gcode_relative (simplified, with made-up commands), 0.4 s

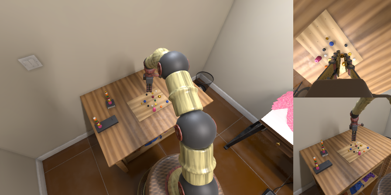R 731 29 121, 1 0 -100, 97 -22 1, 12. Base. Camera 53 179 977, 57 -11 -81, -18 -98 0

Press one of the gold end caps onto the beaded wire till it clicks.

G91 G1 X-38.9 Y77.5 Z31.7 A0.0 B0.1 C-11.3 S0.5
